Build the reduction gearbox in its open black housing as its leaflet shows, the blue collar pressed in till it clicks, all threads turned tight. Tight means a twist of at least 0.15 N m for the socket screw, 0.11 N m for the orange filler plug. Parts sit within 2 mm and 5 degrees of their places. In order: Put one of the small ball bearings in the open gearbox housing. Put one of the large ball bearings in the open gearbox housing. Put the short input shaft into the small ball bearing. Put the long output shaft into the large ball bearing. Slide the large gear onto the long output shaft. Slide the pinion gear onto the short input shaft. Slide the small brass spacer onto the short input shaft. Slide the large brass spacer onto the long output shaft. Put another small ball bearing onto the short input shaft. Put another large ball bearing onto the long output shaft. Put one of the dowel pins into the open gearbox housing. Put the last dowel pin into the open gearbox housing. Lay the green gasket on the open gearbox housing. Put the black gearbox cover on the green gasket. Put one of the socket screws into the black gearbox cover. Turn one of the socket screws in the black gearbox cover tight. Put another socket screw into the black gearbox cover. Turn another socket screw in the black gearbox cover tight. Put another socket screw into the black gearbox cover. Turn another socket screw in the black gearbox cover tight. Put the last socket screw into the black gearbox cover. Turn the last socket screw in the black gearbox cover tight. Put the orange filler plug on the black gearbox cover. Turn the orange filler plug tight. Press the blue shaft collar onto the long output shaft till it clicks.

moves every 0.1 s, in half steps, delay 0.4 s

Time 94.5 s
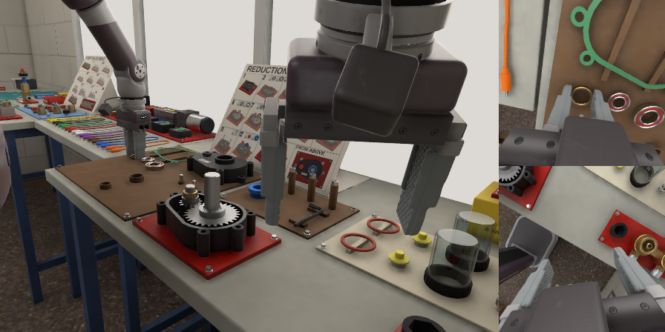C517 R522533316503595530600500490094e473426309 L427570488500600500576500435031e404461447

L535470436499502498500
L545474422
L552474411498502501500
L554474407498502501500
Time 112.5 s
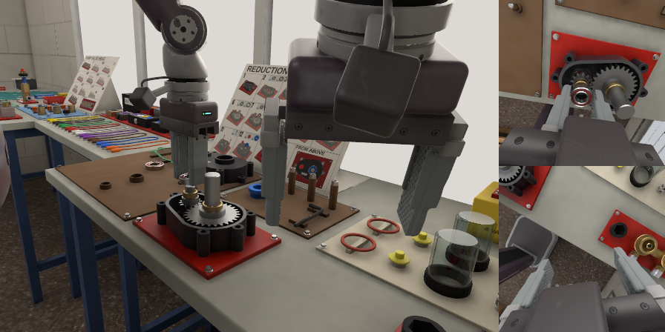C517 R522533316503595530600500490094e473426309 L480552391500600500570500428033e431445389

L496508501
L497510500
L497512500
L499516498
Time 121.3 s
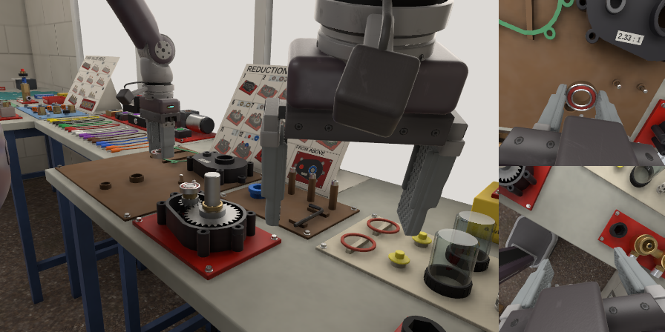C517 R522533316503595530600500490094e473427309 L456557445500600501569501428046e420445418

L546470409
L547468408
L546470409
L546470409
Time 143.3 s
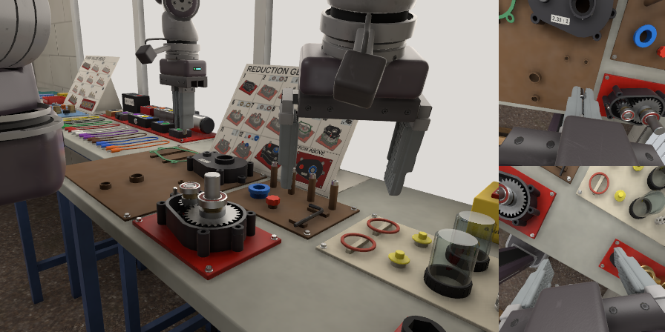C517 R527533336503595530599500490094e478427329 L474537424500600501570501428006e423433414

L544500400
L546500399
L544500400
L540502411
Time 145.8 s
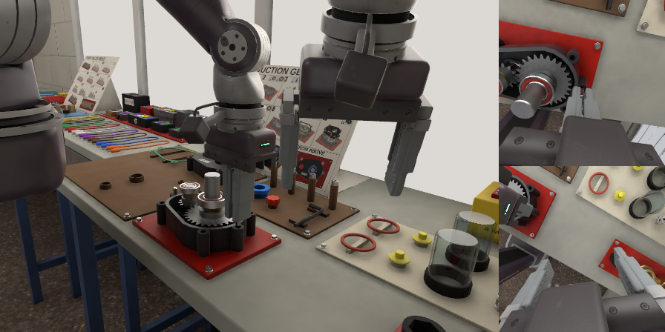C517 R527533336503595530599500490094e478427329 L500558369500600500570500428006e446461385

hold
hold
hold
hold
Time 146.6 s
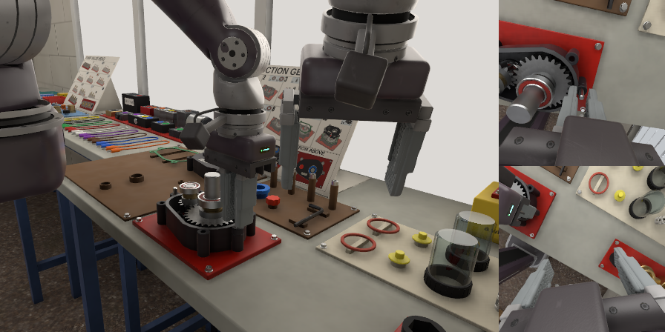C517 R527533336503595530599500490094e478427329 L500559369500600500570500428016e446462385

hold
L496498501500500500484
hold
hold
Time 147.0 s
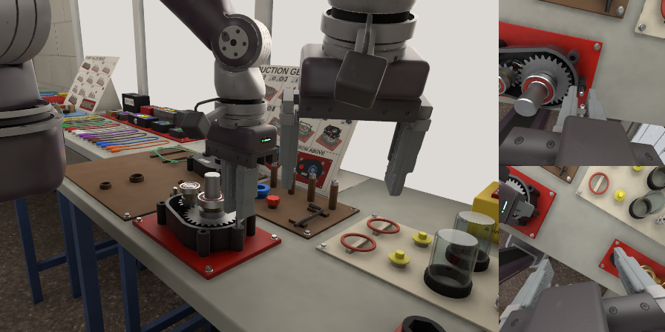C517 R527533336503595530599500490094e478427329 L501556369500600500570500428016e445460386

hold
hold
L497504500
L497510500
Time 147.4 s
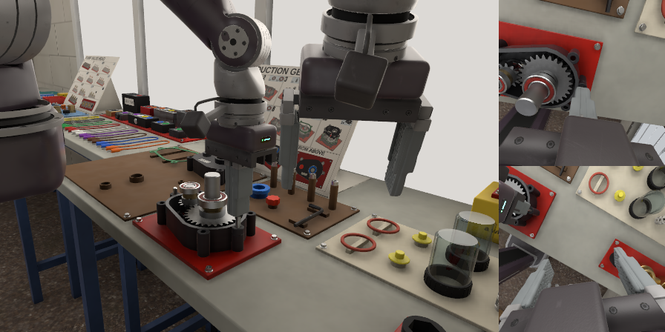C517 R527533336503595530599500490094e478427329 L501556369500600500570500428000e445460386

L496512501
L496514501
L496518501
L496522501
L494524502
L494528502
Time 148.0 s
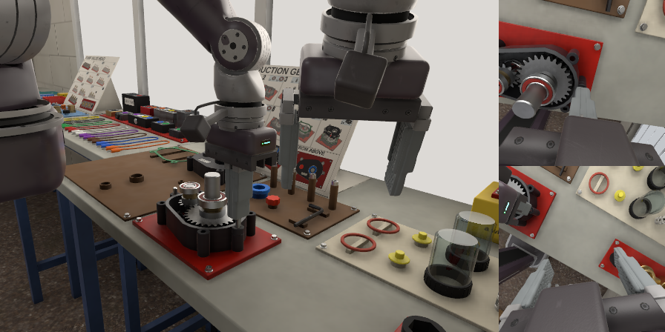C517 R527533336503595530599500490094e478426329 L501558369500600500570500428000e446461386

hold
L494530502
hold
hold
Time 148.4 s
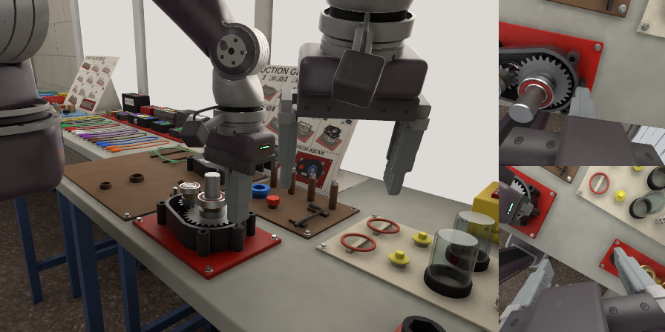C517 R526532336503595530600500490094e478427329 L501559369501600500570499428000e446462385

L496514501
L498498501
L498482501498502501500
L498466501499504498500
L496446501500510500500
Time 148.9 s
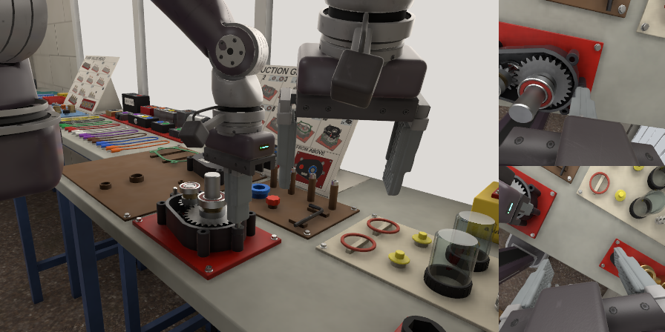C517 R527533336503595530599500490094e478427329 L501559369500600500570500428000e446462385

L493430505500516500518
L489424523500520500500
L484428543500522500500
L477454571501522502500
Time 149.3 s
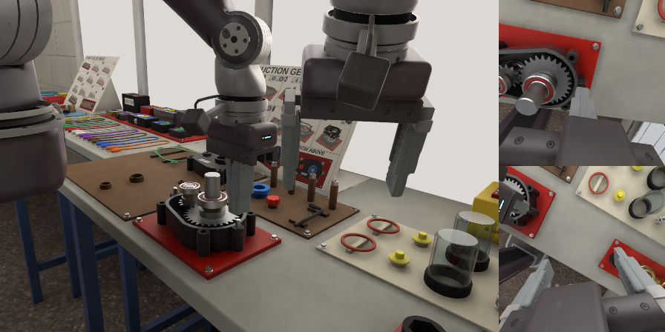C517 R527533336503595530600500490094e478427329 L501552369500600500567500425000e444458386

L470482592501522502500
L468494604501524502500
L467498602501524502500
L467500602500524500500
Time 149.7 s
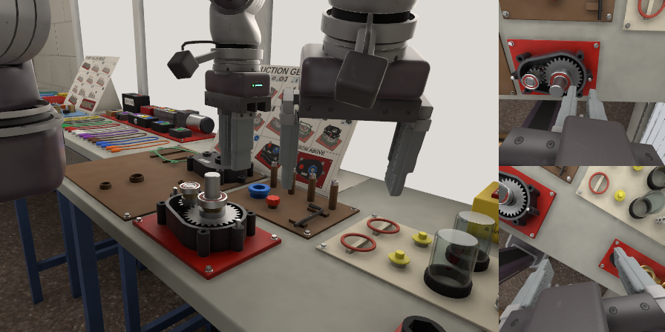C517 R527533336503595530600500490094e478427329 L498538378500600500554500416018e439446392

L467500602500524500500
L467498602503522500500
L465500603503522500500
L466500605503524500500
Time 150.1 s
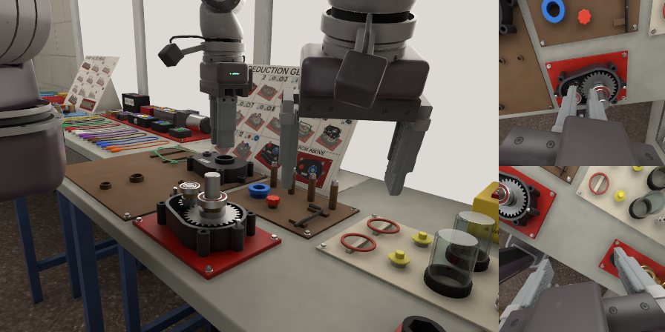C517 R527533336503595530600500490094e478427329 L491538401500600499537499407018e434440404

L468498604503524500500
L465498603501524502500
L465500603501524502500
L465500603503524500500
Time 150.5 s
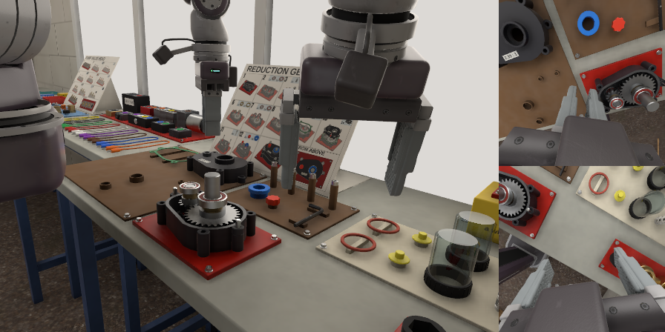C517 R527533336503595530600500490094e478427329 L485538423500600499520499402018e430437415

L467500602502522499500
L468500604500522500500
L468498604501524502500
L466498605503524500500
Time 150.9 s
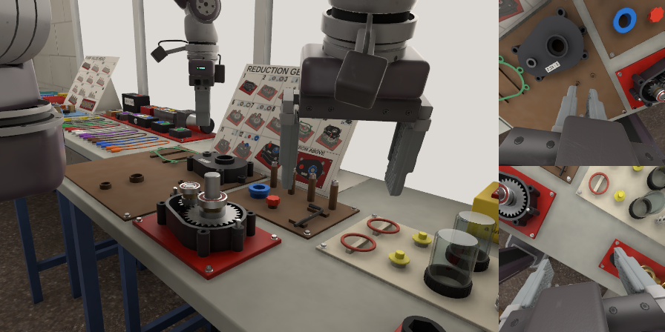C517 R527533336503595530599500490094e478427329 L478537445500600499502499400018e427437426

L465500603503524500500
L467500602503524500500
L467500602502522499500
L465502603502522499500
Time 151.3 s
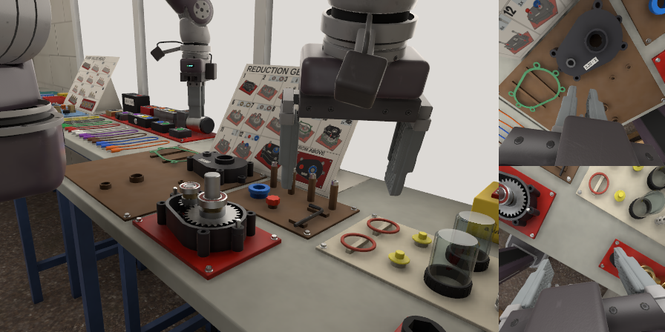C517 R527533336503595530599500490094e478427329 L471537468500600499484499401018e424439438

L467510599503524500500
L473534583503524500500
L480562558502522499500
L490574531502520499500
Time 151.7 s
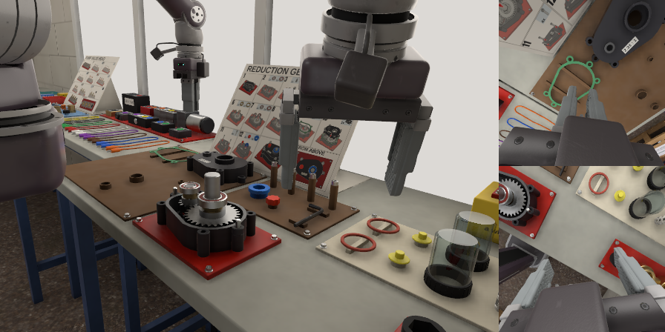C517 R527533336503595530599500490094e478427329 L464538490500600499467499406018e421445449

L495572511503518500500
L498558501503514500500
L499538498502508499500
L499520498
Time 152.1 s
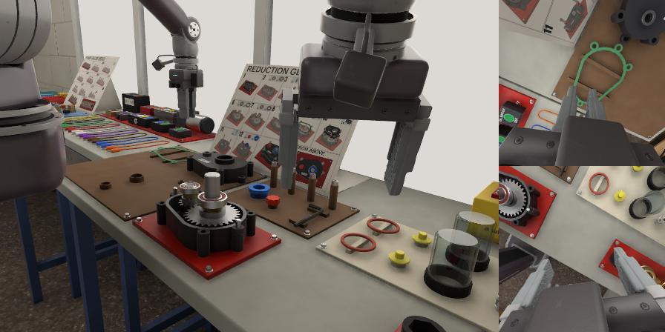C517 R527533337503595530599500490094e478427329 L461549503500600499451499413018e421456459

hold
hold
hold
Re492510503 L498512501500502500500
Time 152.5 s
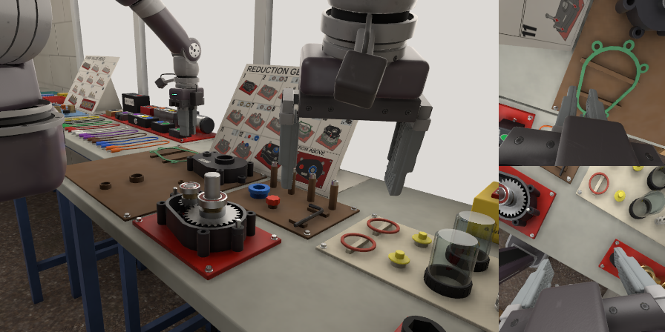C517 R527533336503595530599500490094e478427329 L461558503500600500445500416018e423461460

L498526501
L500536500
L500540500
L499540498
L500530500
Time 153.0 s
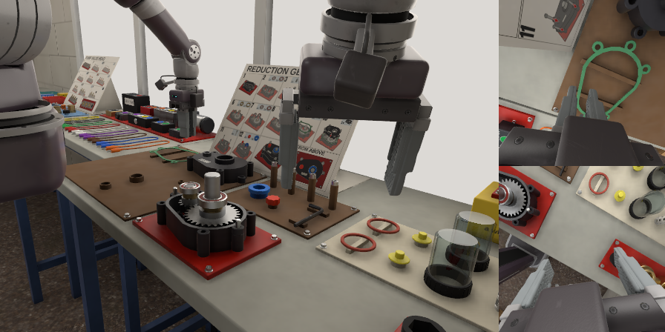C517 R527533336503595530600500490094e477428329 L461561503500600500445500417018e423464461

L497516500
hold
hold
hold
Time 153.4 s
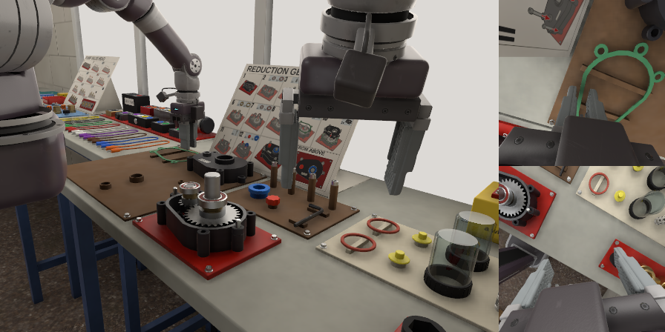C517 R527533337503595530600500490094e477428329 L461569503500600500445500417018e425470462

L499498498499500498482
hold
hold
hold
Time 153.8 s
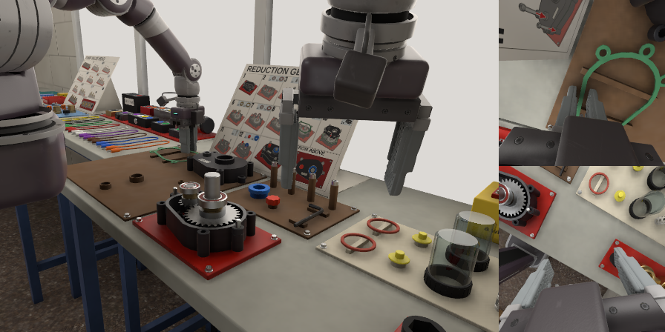C517 R527533336503595530600500490094e477428329 L461571503500600500445500417018e425470462

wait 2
L497490500
L497480500
L497468500
L499460496
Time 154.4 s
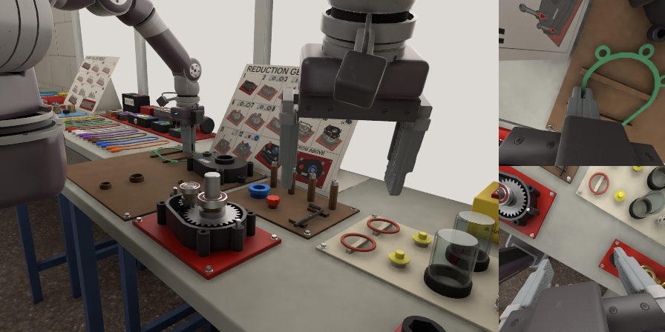C517 R527533337503595530600500490094e477428329 L461571503500600499445500417005e424470462

L503456483
L507456465
L515462445
L520472427
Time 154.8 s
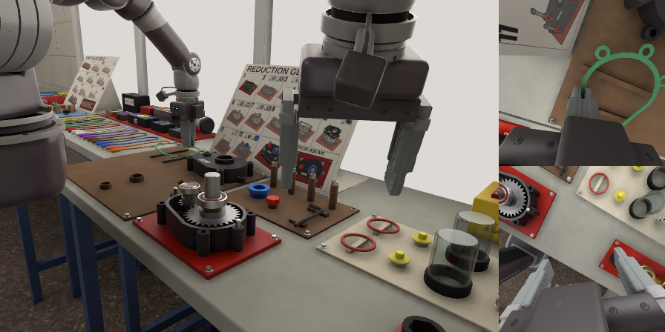C517 R527533337503595530600500490094e477428329 L461564503501600500445500417005e424466461

L522478413
L525482404
L527482400
L528482397
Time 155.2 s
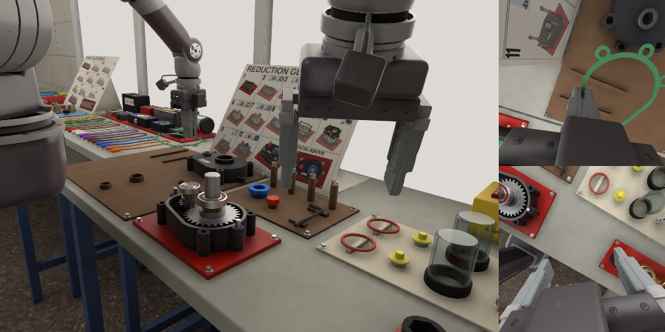C517 R527533337503595530599500490094e477428329 L464557492500600500445500417005e425456454

L529480396
L528480397
L528480397
L529482396
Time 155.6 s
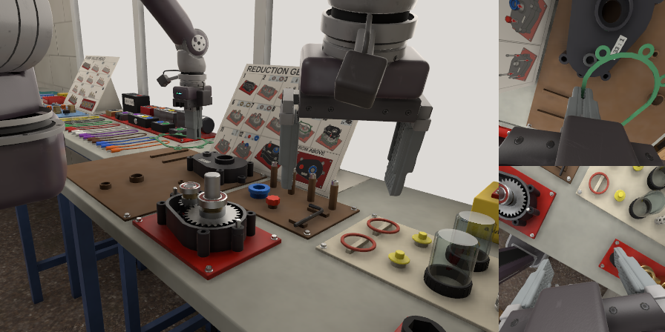C517 R527533336503595530600500490094e477428329 L471553470500600500445501417005e427448441

L529482396
L528482397
L528482397
L528480397
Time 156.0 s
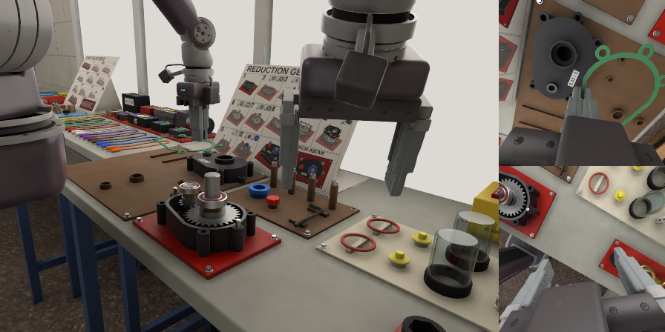C517 R527533336503595530600500490094e477428329 L477549447500600500445500417005e430444428

L529480399
L529480399
L527482400
L524484407
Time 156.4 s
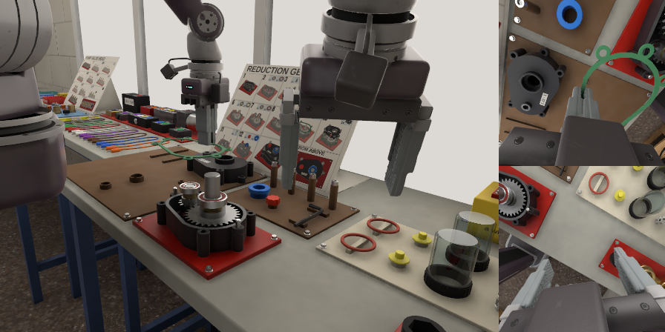C517 R527533336503595530599500490094e477428329 L484545425500600500445500417005e432442416

L522488421
L518496436
L510510459
L504518482
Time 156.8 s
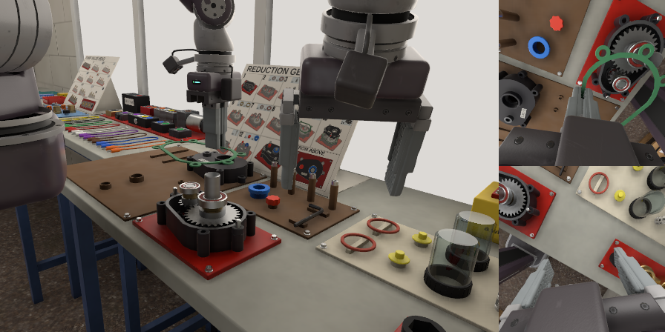C517 R527533336503595530599500490094e477428329 L490541403500600500445500417005e434442405

L501512494
L497504500
hold
hold
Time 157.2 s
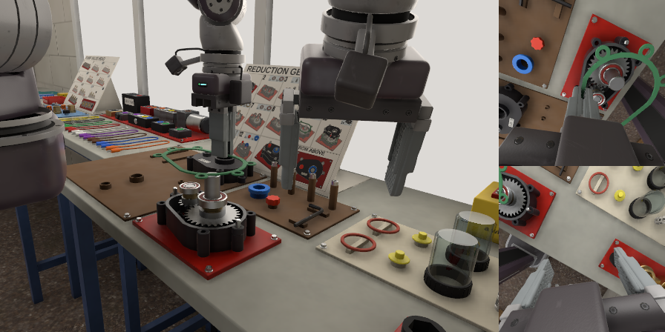C517 R527533336503595530599500490094e477428329 L493543394500600500445500417005e437445400

L497512500
L499528498
L499544498
L498550501
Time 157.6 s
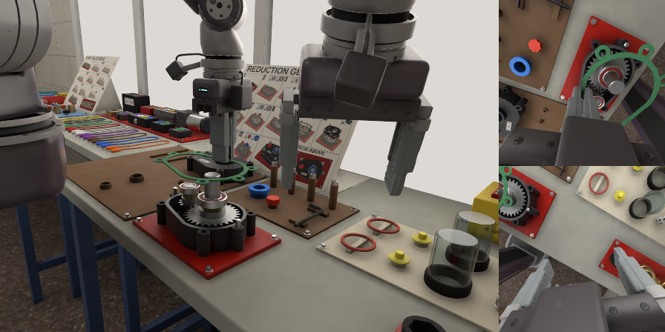C517 R527533336503595530600500490094e477428329 L493544393500600500445500417005e437446400

L498546501
L497534500
L496516501
L496504501
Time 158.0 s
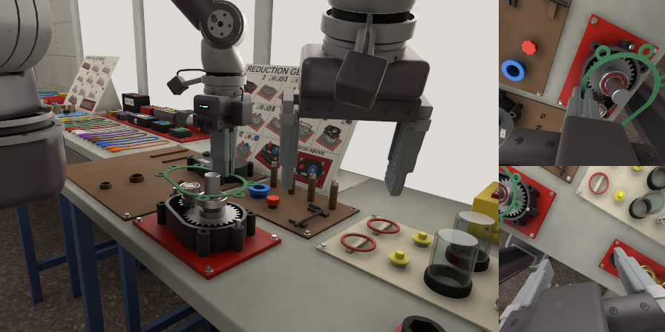C517 R527533336503595530599500490094e477428329 L494553393500600500445500417005e440451399

hold
hold
L497500500
L497504500
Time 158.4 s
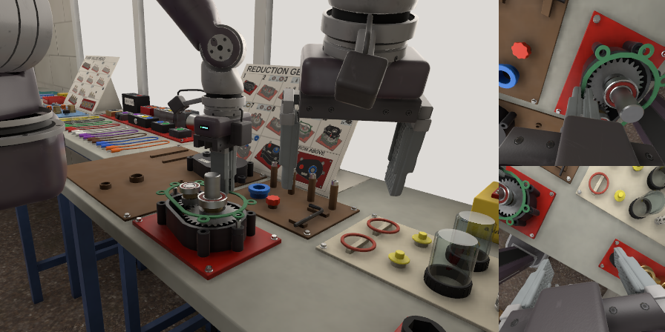C517 R527533336503595530600500490094e477428329 L494558393500600500445500417005e442454399

L497506500
L497508500
L497508500
L497508500
L497508500
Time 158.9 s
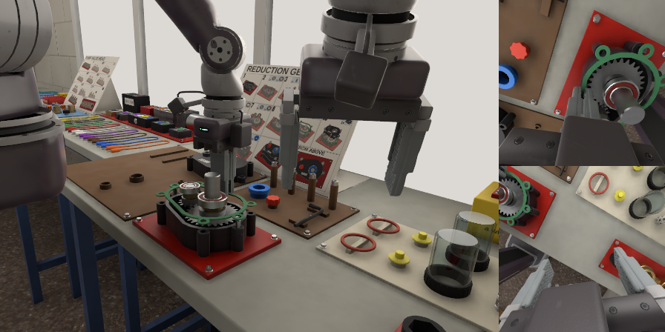C517 R527533336503595530600500490094e477428329 L494559393500600500445500417005e442454399

L497508500
L497506500
hold
hold
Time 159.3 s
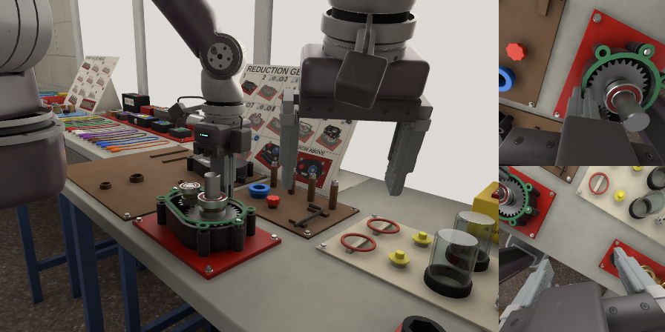C517 R527533336503595530600500490094e477428329 L493561393500600500445500417005e443456399

L497500500500500500510
L497500500500500500507
hold
L498498501
hold
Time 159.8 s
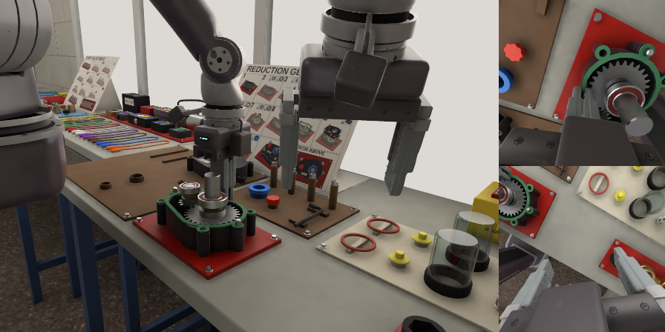C517 R527533336503595530600500490094e477428329 L493562393500600500445500417005e443456399

hold
L498484501
L497466500
L496446501
L495430503500498500500
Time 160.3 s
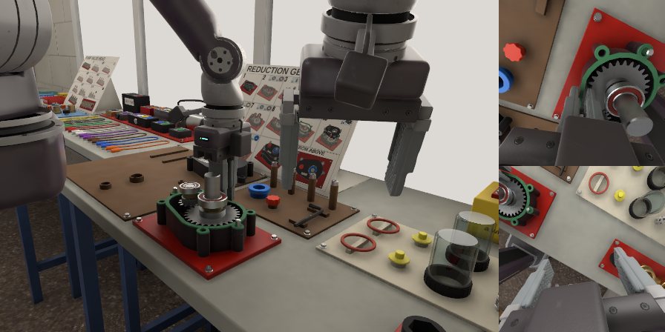C517 R527533336503595530599500490094e477428329 L493562393500600500445500417012e443456399

L497422517500486500500
L495424535500470500500
L495456565501454502500
L494492592500442503540
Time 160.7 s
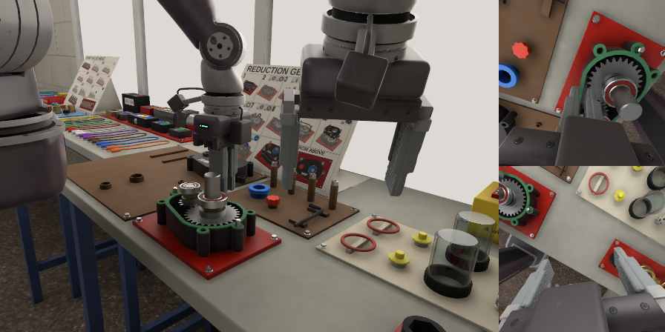C517 R527533336503595530600500490094e477428329 L493553393500600500445500417012e439450399

L494510605498436501540
L495516607500436500537
L492518606502436499500
L491516605502436499500
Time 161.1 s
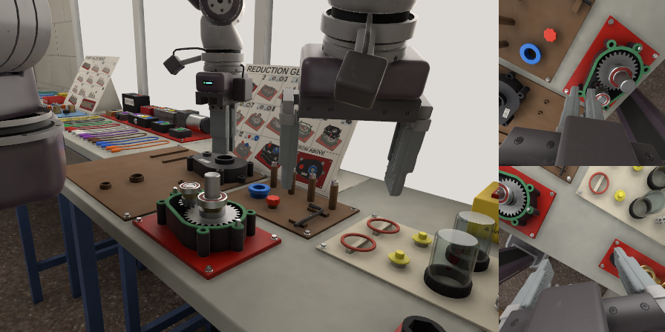C517 R527533336503595530600500490094e477428329 L493541404500600500469500405012e436444407

L491516605501436502500
L492516603501438502500
L494516592502444499500
L496514577502454499500
